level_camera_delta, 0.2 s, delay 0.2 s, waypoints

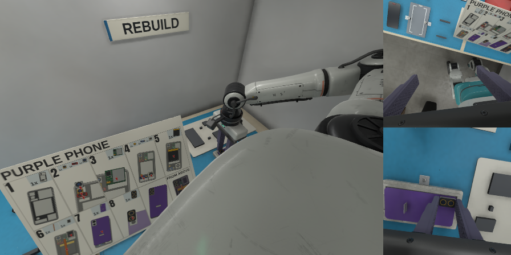R 126 519 401, 1 100 0, -47 0 88, 35. L -312 53 -57, 0 100 0, 63 0 78, 128. Base. Head -51 44. Camera 562, 0 69 72, 100 0 0

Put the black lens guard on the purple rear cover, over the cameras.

R500505501500501501498 L500500500 B500500500 E502499
